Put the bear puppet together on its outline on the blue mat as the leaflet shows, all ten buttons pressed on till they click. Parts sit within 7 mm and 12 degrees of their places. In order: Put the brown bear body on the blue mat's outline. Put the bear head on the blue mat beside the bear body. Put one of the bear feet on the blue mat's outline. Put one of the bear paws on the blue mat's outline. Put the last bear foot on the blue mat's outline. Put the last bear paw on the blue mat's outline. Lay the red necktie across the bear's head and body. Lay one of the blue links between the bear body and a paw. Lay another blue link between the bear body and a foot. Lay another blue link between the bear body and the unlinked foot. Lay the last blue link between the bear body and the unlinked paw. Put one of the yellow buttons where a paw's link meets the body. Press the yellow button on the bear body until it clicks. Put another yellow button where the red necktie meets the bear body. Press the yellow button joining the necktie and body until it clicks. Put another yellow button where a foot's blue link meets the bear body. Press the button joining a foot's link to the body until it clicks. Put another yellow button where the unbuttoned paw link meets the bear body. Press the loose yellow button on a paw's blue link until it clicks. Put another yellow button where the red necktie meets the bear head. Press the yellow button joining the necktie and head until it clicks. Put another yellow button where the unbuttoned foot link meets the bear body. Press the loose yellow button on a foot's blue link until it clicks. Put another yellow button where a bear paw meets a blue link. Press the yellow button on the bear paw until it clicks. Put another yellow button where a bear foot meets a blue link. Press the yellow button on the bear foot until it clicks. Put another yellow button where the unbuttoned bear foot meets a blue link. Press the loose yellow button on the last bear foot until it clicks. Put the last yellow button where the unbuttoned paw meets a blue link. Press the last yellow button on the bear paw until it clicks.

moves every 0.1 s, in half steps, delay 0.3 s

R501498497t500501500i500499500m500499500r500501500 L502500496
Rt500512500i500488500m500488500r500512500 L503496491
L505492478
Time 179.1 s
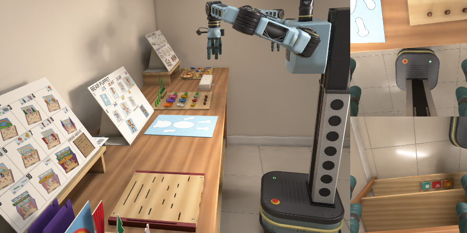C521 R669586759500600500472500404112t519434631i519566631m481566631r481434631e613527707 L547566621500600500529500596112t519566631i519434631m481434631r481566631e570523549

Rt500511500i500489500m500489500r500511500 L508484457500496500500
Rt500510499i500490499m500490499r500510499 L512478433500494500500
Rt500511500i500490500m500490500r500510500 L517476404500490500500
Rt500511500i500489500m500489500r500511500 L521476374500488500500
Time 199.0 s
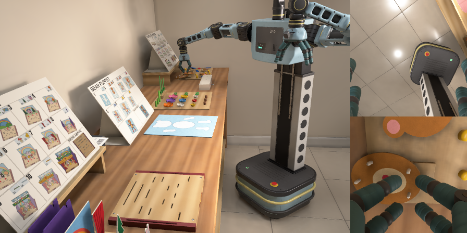C521 R512627813504600498599495490014t519485631i519515631m481515631r481485631e573552776 L620566554500600500431500572112t519566631i519434631m481434631r481566631e689544549

R503518501
R502510499501500502500
hold
hold
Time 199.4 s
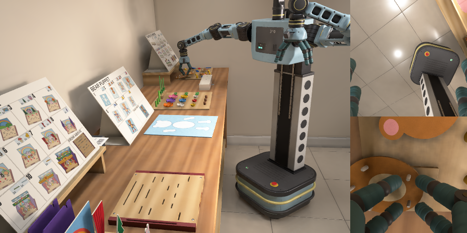C521 R512632813505600499599495489014t519485631i519515631m481515631r481485631e571553775 L620566554500600500431500572112t519566631i519434631m481434631r481566631e689544549

hold
Rt500506500i500495500m500495500r500505500
hold
Rt500506500i500495500m500495500r500506500
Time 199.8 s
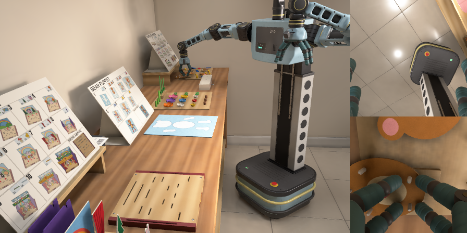C521 R512633813504600499599496489014t519485631i519515631m481515631r481485631e571553774 L621566554500600500431500572112t519566631i519434631m481434631r481566631e689544549

Rt500506500i500495500m500495500r500506500
Rt500505500i500495500m500495500r500506500
R503494501t500502499i500498499m500498499r500502499
R503488501t500503498i500493497m500494497r500505497
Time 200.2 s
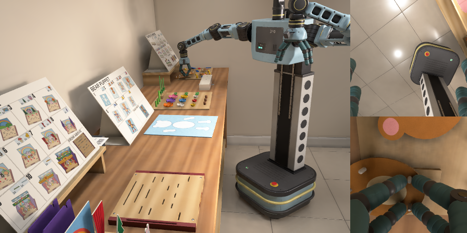C521 R512633813504600499599496489004t519491631i519511631m481511631r481490631e571553774 L620566554500600500431500572112t519566631i519434631m481434631r481566631e689544549

R504478500
R508470497i500494497
R518464495m500496498
R527462494e550488525 Le502500499
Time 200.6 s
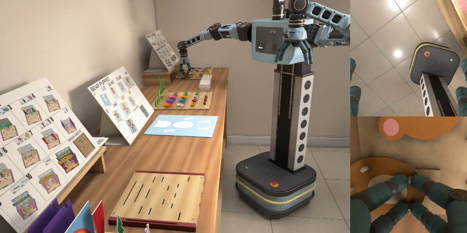C521 R512632813504600499599496489001t519492631i519510631m481509631r481492631e571553775 L620566554500600500431500572112t519566631i519434631m481434631r481566631e689544549

R541464493
R547470491
R547480491
R540486491
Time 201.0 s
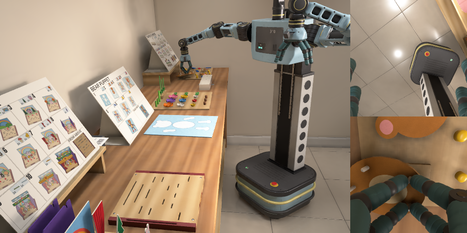C521 R515627813504600500599496489001t519492631i519509631m481509631r481492631e576551777 L620566554500600500431500572112t519566631i519434631m481434631r481566631e689544549

R527492494
hold
hold
hold
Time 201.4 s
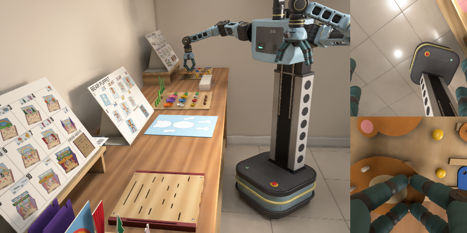C521 R521624811504600500599496489001t519492631i519509631m481509631r481492631e586549781 L621566554500600500431500572112t519566631i519434631m481434631r481566631e689544549

R502498499
hold
R502494492
R500488481
R498478461
R498466435
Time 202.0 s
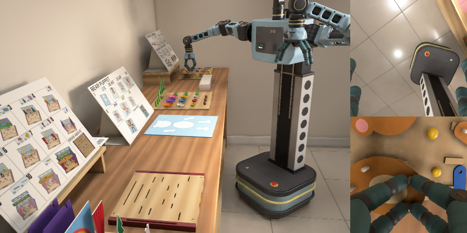C521 R522624811504600499599496489001t519492631i519509631m481509631r481492631e588548782 L621566554500600500431500572112t519566631i519434631m481434631r481566631e689544549

R496456405500502500500
R494452373500506500500e529486505
R492458351498508501500e517494504
R491468335498508501500e506500501
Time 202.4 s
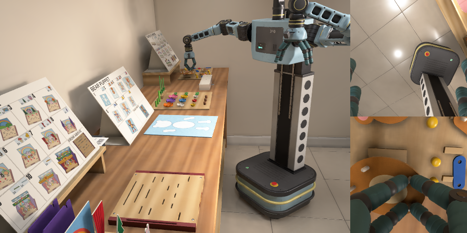C521 R522621806504600499599496489001t519492631i519509631m481509631r481492631e590547783 L620566554500600500431500572112t519566631i519434631m481434631r481566631e689544549

R490480328498508501500
R489488324498508501500
R489492324498508501500
R491492323498508501500
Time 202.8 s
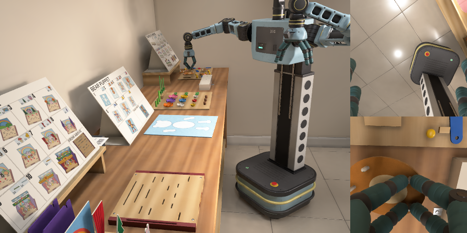C521 R521614784504600500599497486001t519492631i519509631m481509631r481492631e594545783 L621566554500600500431500572112t519566631i519434631m481434631r481566631e689544549

R491494323497508499500
R491494323498508501500
R491496323498508501500
R491498323498508501500
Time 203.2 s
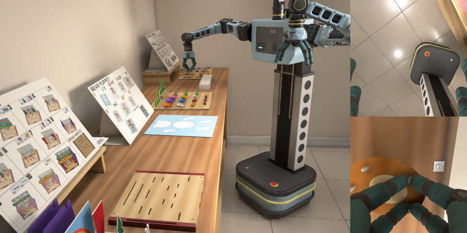C521 R519613756503600500598497482001t519492631i519509631m481509631r481492631e588545782 L621566554500600500431500572112t519566631i519434631m481434631r481566631e689544549

R491498323498508501500
R491500323498508501500
R491500323498508501500e391528411
R489502324497508502500
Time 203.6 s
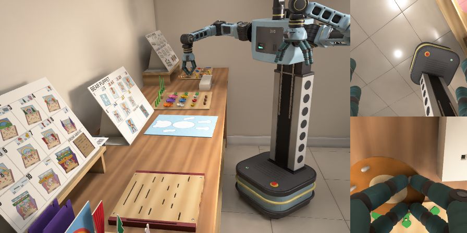C521 R517612728502600500597498477001t519492631i519509631m481509631r481492631e574548776 L621566554500600500431500572112t519566631i519434631m481434631r481566631e689544549

R490502326497508502500
R490504326499508503500
R490504326499508503500
R490506326499508503500
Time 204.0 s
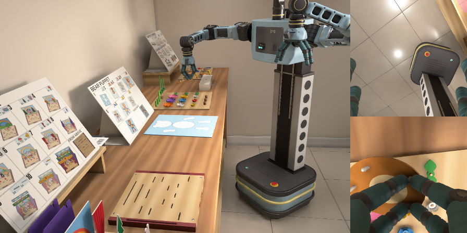C521 R515612699502600500596498473001t519492631i519509631m481509631r481492631e556553763 L621566554500600500431500572112t519566631i519434631m481434631r481566631e689544549

R490508326499508503500
R490510326498508504500t500504498i500496498
R491512335498508504500
R491514353
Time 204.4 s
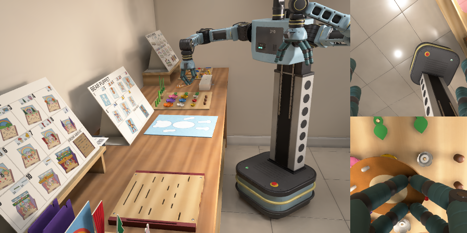C521 R513613671502600501595498468001t519492631i519509631m481509631r481492631e543557741 L621566554500600500431500572112t519566631i519434631m481434631r481566631e689544549

R494514383
R495512415
R496510446
R498506471
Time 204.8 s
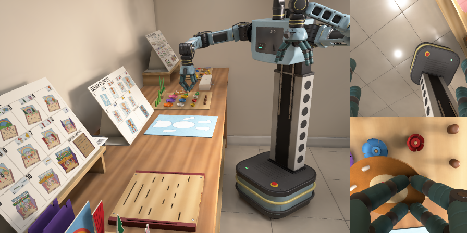C521 R512615644501600501593499464001t519493631i519510631m481509631r481492631e538559716 L621566554500600500431500572112t519566631i519434631m481434631r481566631e690544549

R497504488
hold
hold
hold
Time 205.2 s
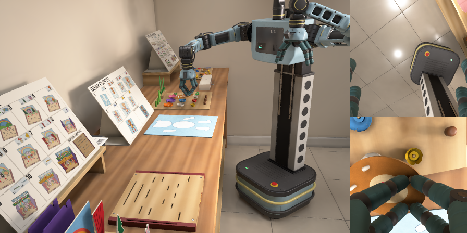C521 R511617632501600500593499464001t519493631i519510631m481509631r481492631e540560703 L621566554500600500431500572112t519566631i519434631m481434631r481566631e690544549

hold
hold
R500500504
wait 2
R504488514
R508474523
R517448541500498500500
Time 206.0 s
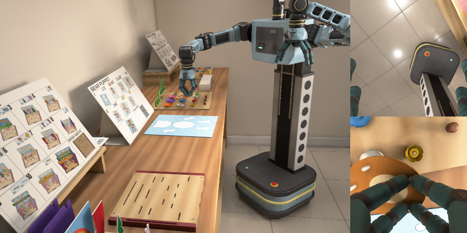C521 R511618632500600500593500464001t519493631i519510631m481509631r481492631e540560703 L621566554500600500431500572112t519566631i519434631m481434631r481566631e690544549

R526428559e490466561
R536408586500496500500
R547400610502494499500
R556416635502490499500
